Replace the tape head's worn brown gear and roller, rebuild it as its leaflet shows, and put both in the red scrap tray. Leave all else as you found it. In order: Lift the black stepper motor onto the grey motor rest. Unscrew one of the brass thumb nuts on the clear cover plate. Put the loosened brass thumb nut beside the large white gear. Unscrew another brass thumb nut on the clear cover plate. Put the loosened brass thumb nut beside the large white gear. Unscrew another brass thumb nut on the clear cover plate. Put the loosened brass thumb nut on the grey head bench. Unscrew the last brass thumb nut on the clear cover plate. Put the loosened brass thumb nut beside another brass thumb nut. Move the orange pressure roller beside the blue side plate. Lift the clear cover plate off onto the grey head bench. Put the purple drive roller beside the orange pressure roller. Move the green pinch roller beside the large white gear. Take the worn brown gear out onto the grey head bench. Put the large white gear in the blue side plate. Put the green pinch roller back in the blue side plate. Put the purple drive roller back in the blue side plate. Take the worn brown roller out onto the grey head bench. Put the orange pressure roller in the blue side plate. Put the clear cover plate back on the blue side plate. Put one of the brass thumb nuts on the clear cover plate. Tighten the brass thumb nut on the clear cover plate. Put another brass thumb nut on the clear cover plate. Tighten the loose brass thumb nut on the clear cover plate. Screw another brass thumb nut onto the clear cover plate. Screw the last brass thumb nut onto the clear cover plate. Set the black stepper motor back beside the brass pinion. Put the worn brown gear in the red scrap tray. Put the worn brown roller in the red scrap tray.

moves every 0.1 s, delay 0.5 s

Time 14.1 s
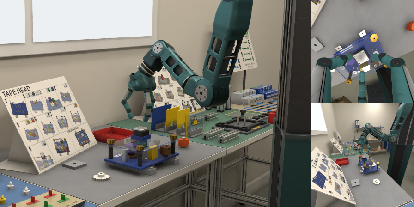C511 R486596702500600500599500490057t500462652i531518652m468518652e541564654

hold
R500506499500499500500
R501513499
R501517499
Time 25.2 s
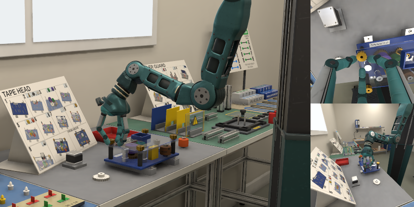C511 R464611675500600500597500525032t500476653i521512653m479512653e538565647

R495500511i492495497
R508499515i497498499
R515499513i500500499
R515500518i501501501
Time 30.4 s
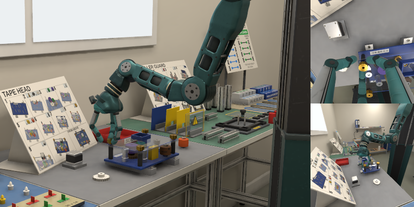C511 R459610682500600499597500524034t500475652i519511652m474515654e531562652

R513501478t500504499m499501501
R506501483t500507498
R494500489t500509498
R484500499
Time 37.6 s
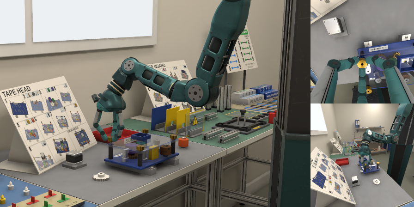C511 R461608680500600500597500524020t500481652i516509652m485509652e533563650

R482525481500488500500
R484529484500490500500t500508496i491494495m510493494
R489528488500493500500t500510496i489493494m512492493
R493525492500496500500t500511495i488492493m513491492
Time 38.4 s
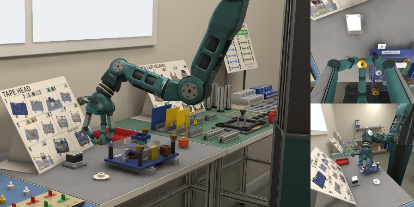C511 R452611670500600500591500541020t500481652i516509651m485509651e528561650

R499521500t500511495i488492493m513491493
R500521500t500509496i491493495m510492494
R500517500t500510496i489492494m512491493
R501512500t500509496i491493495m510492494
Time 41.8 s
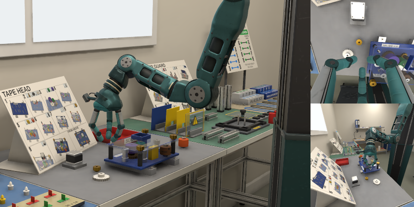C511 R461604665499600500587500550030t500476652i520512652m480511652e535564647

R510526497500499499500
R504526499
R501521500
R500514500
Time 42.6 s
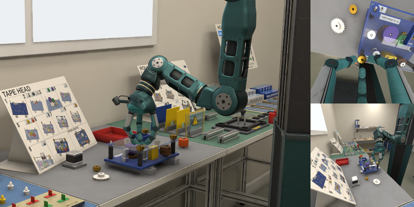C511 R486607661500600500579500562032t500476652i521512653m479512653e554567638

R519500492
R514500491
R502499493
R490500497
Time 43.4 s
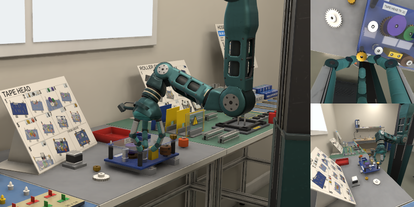C511 R491611659500600500579500562032t500475652i521512653m479512653e559567634

R490500508i492495497
R500500516i496498499
R508499518i499500500
R507499522i501501500
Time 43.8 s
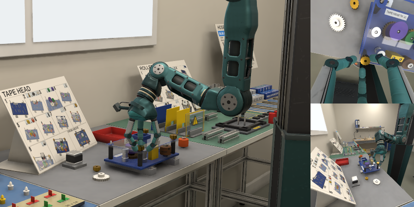C511 R486611658500600500579500561036t500475652i526515654m479512653e556567637

R502500525i501501500m504498498
R504500517m506496497
R511500504m507496497
R514500490m503498499
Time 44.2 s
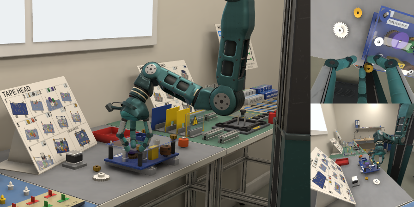C511 R481611659500600500579500562032t500475652i520511652m478513653e552567639

R513499484m500500501
R516500484
R520501486t500504499
R512501487t500508498
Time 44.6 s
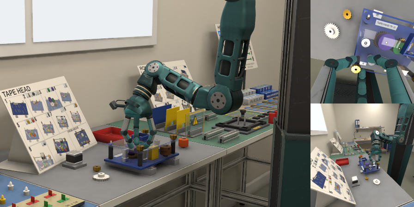C511 R484610667500600500579500561033t500475652i521512652m478513653e550567641

R499500487t500510497
R487500492
R480500498t500501500
R478500495t500498501
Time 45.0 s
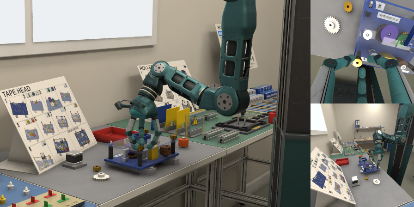C511 R489610663499600500579500561036t500469654i521512652m479512652e556567637

R477500490
R483500497i494496499
R491500508t500499500i492495498
R501500516i497498499
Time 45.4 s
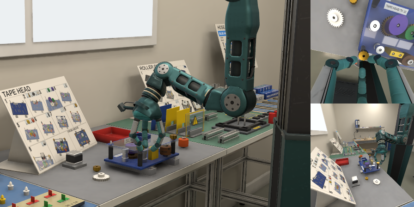C511 R490610658500600500579500561030t500478651i521512652m479512653e559567635

R508500518
R506500522i501501500
R501500525
R504500517m506497498
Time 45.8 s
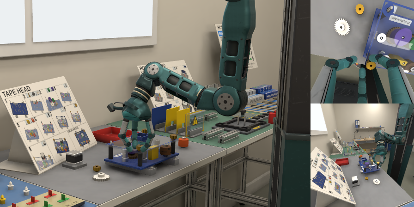C511 R482610657501600500579499562033t500476652i523513653m479512653e554567638

R511499504m507496497
R515500491
R513499484m501500500
R516500484m499501501
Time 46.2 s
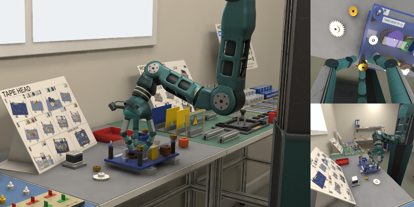C511 R484610663500600500579500561035t500476652i520512652m474515654e551567640

R520501486t500504499
R512501486t500508498
R499500487t500510497
R487500493
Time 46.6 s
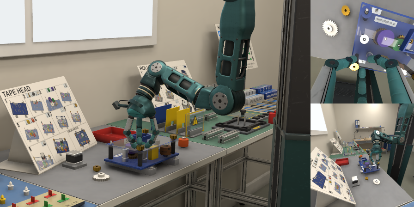C511 R487610666500600500579500561031t500475652i521512652m480512652e553567639

R480500498t500500501
R478500495t500498501
R479500488
R486500489i494496499
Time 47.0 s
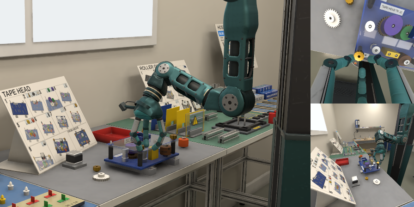C511 R492610660500600500579500561034t500473653i521512652m479512653e559567634

R495500493i492495498
Ri492496498
hold
R501500502
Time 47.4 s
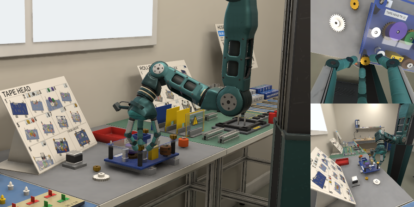C511 R486610658500600500579499561035t500477653i526515654m479512653e556567637

R498500508i495497498
R497500514
R501500517
R507500518i502501501
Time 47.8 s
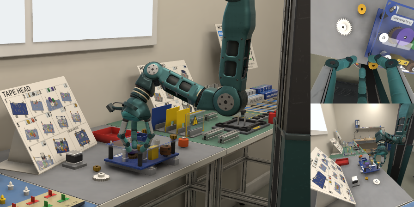C511 R482610655500600500579500562033t500476653i523513653m479512653e554567638

R506500522i503502501
R501499524
R505499517m506496498
R512500505m508495497
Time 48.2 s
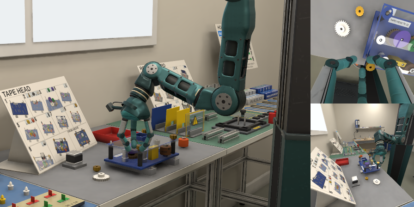C511 R481610658500600500579500562029t500476653i518510652m479512653e552567639

R514501491m504498498
R512500484m501500500
R516499483m499501501
R521500485
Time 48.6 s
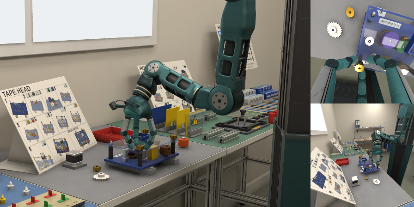C511 R484610665500600500579500561035t500476653i520511652m473515654e550567640

R513501486t500508498
R498500487t500509497
R486500493
R480500498t500500499
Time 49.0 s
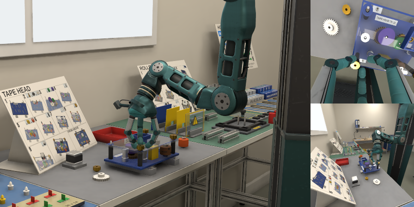C511 R487610665499600500579500561033t500472654i520512652m480511652e554567638

R478500495t500498501
R478500490
R483500496
R490500508i492496498
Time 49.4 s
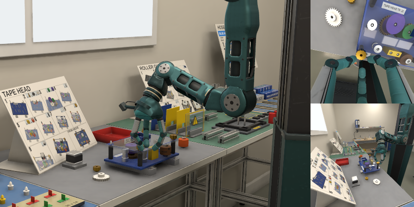C511 R492610659500600500579500561031t500476652i520512652m479512653e559567635

R500500516i496498499
R508500519i499500500
R506500522
R502500524
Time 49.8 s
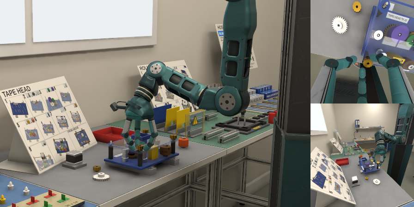C511 R484610657500600500579500561036t500476652i527515654m479512653e555567637

R505500517m506496498
R511500505m508496497
R514500491m503498499
R513499484m500500499
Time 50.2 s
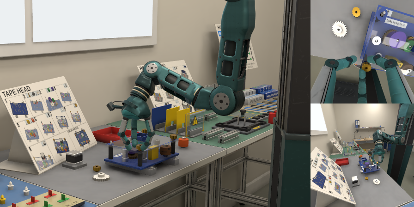C511 R483610661500600499579500561034t500475653i520512652m476514654e552567639

R516499483m499501501
R520500486t500505498
R512501487t500508498
R498501488t500510497
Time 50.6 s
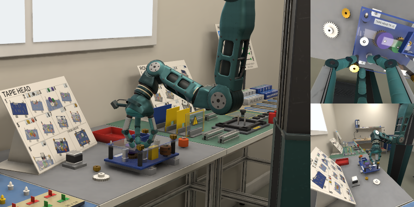C511 R485610667500600500579500562031t500475653i520512653m479512652e551567640

R486500492
R481500497t500500499
R478500495t500498501
R477500490
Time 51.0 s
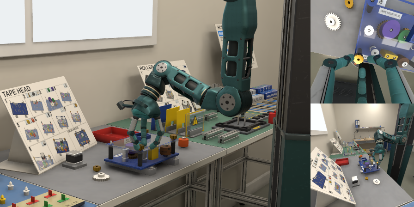C511 R491610661500600500579500561036t500469654i520512653m479512653e558567635

R483500496i494497498
R491500508t500499500i492496497
R501499517i497498499
R508499519i499500500
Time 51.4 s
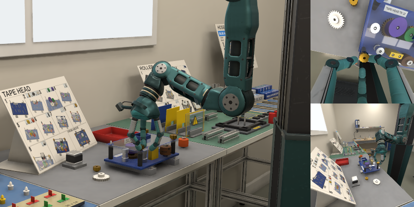C511 R489610658500600500579499561033t500478651i524514654m479512653e557567636

R506500522i501501500
R501500524m504498498
R504500516m506497497
R512500503m507496497
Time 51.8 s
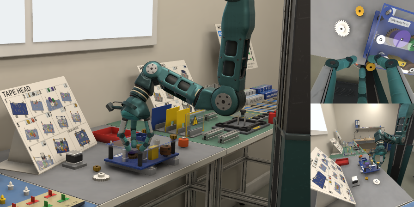C511 R481610658500600500579500562032t500476653i521512652m479512653e552567639

R514500490m502499499
R513499484
R516500484t500501500m499501501
R519501488
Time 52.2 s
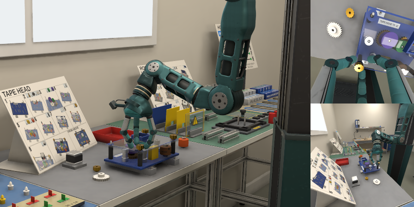C511 R484610666500600500579500561035t500475652i521512652m474515654e550567641

R511501489t500508498
R496500489t500508498
R485500492t500503499
R480500497t500499500
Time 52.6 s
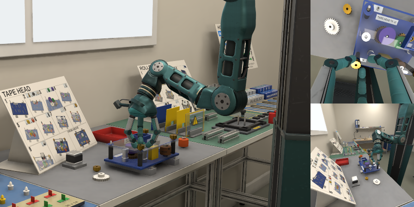C511 R488609664499600500579500561034t500472653i521512652m480512652e554567638

R479500495
R480501489i496498499
R486500495i494497499
R494500506i493496499
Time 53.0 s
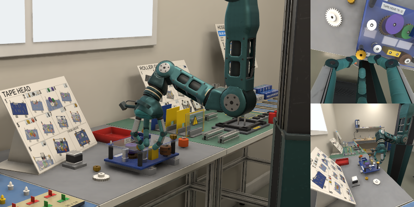C511 R492609659500600500579500561031t500477652i521512652m479512652e559567635

R507500514i496498499
R516501514i499500500
R514501509i501501500
hold
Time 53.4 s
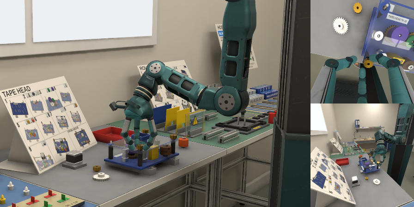C511 R483609657500600500579500561035t500476652i526515653m479512652e554567638

hold
hold
hold
Rt500502500i498499500m502499500
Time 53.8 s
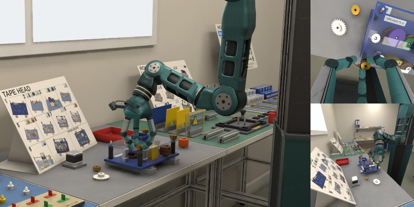C511 R485610660500600500579500561031t500476652i519511652m479512652e554567638

Rt500508500i493496500m507496500
Rt500504500i497498500m503498500
Rt500504498i494497497m506496497
Rt500508496i489494494m511494494
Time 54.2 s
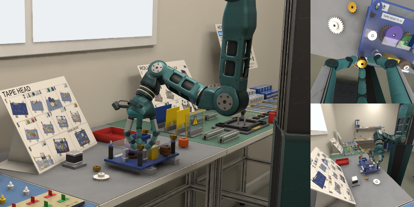C511 R486610661500600500579500562031t500476652i521512652m479512652e554567638

Rt500513494i484491491m516491491
Rt500512495
R500499500m514492493
R500497500
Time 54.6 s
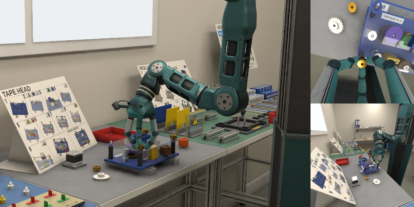C511 R486610661500600500579500562023t500481653i517510653m483510653e554567638

R500496500
R500497500
R500498500
hold
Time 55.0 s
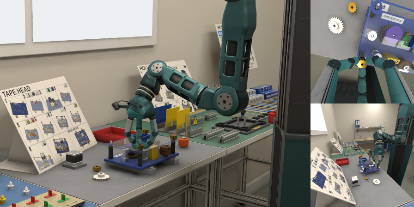C511 R486610661500600500579500562019t500482651i516509651m484509651e554567638

hold
hold
R500491500
R499482499
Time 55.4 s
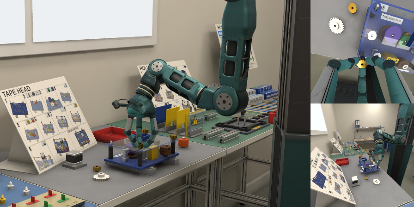C511 R486609661500600500579500561019t500482651i516509651m484509651e554567638

R496477496500499500500
R493481491500498500500
R488498484500494500500
R484516480500492500500
R484527480500491500500
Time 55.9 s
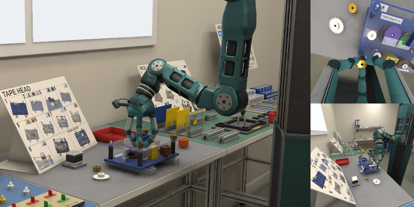C511 R486607661500600500579500562019t500482651i516509651m484509651e554567638

R487529484500492500500
R491527488
R494524492499497501500i486491493
R497522495
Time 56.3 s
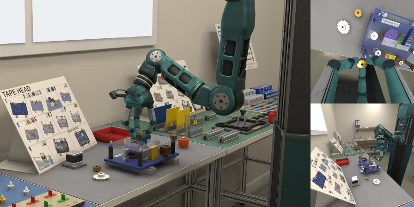C511 R483601658500600500576500565019t500482651i516509651m484509651e551567639

R498521497
R499522498
R499522499
R499522499
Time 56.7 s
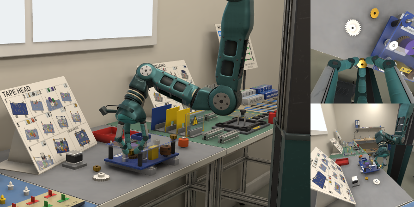C511 R478612650501600501569499572019t500482651i516509651m484509651e550567639

R500520500
R500516500i486491492
R500511500
R500505500
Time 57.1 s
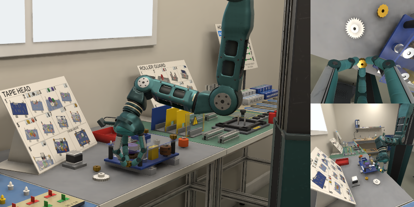C511 R477622649500600500568500573019t500482651i516509652m484509651e551567639

Ri486491492
R500501500i486491492
Ri486491492
Rt500508497i490493495m510494495
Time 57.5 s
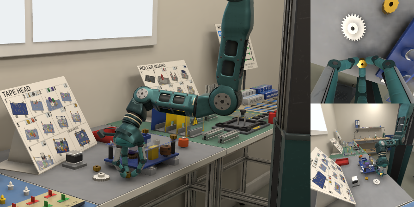C511 R477630648500600500568500573019t500482651i516509652m484509651e551567639

Rt500503499i496497499m504498499
Rt500499500i501500500m499500500
Rt500499500i501501500
Rt500498500i501501500m499501500
Rt500498500i502501500m498501500
Rt500495500i504502500m496503500
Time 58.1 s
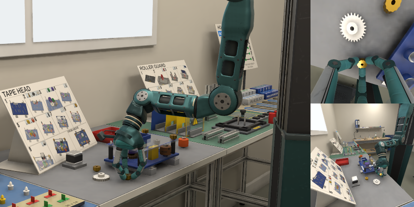C511 R477631648500600500568501573021t500481652i516509652m484509652e551567639

Ri504503500m496503500
Rt500496500
hold
Ri501501500
Rm499501500
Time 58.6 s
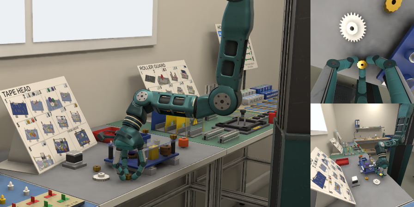C511 R477632648500600500568500573025t500479652i518511652m482511652e551567639

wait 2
R500491500i499499500m501499500
R500480500t500504499i494496498m507496498
R501469500t500501500i499499500m501499500
R501463501t500505499i494496498m506497498
R504460505t500500501i502501501m498501501
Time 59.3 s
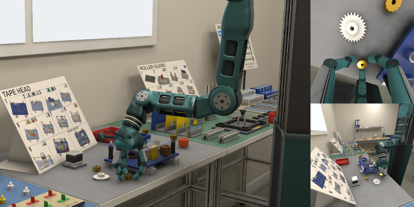C511 R477632648500600500568500573035t500474652i522513652m477513652e551567639

R508460511500501499500t500502499i497498499m503498499
R515466520500507499500t500498501i503502502m497502502
R522474529500513499500
R529482536500516499500i503502501
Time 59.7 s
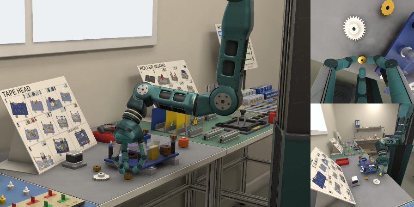C511 R477624648499600500568501573029t500476651i519511651m481511651e551567639

R532487540500517500500m499501500
R533490542501517500500
R533491542501516499500
R533491542500516499500
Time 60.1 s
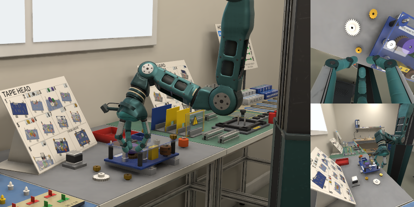C511 R480608653500600500571500571026t500478651i518510651m482511651e551567639

R533490542500516499500
R532491542501516499500
R531493540501516499500
R526499533501515499500
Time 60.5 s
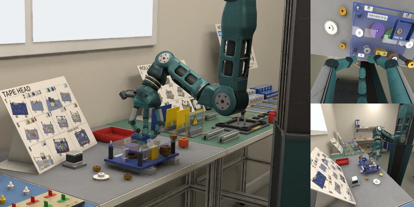C511 R492602670499600500586501552031t500476652i521512652m479512652e554567638

R520506526500512499500
R513515518500507499500
R509521512
R505525506
